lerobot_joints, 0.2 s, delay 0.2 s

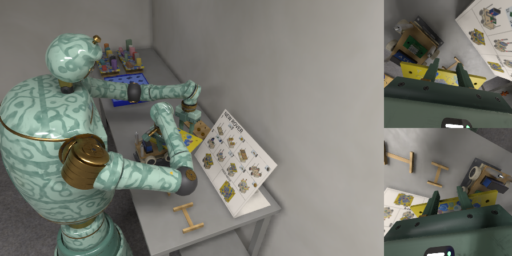R joints 66 11 -70 110 114 -139 110, 381 7 208, 9 5 -100, -51 86 0, 42. L joints 69 15 -55 79 119 -142 -41, 516 90 215, -8 -4 -100, 51 -86 0, 42. Torso joints 366. Base. Camera 42 -840 1008, 38 71 -59, 90 -44 6
{"right_j1.pos": 66.1, "right_j2.pos": 11.2, "right_j3.pos": -69.9, "right_j4.pos": 110.2, "right_j5.pos": 113.8, "right_j6.pos": -138.9, "right_j7.pos": 109.9, "right_grip.pos": 38, "left_j1.pos": 69.0, "left_j2.pos": 14.9, "left_j3.pos": -55.4, "left_j4.pos": 79.3, "left_j5.pos": 118.6, "left_j6.pos": -141.9, "left_j7.pos": -41.0, "left_grip.pos": 38, "t1.pos": 366.4, "forward.pos": 0.0, "left.pos": 0.0, "turn_left.pos": 0.0}

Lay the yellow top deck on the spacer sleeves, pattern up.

{"right_j1.pos": 65.6, "right_j2.pos": 10.9, "right_j3.pos": -68.8, "right_j4.pos": 109.7, "right_j5.pos": 111.8, "right_j6.pos": -138.9, "right_j7.pos": 109.1, "right_grip.pos": 38, "left_j1.pos": 68.6, "left_j2.pos": 14.7, "left_j3.pos": -55.6, "left_j4.pos": 80.0, "left_j5.pos": 119.9, "left_j6.pos": -141.2, "left_j7.pos": -40.5, "left_grip.pos": 38, "t1.pos": 366.4, "forward.pos": 0.0, "left.pos": 0.0, "turn_left.pos": 1.3}
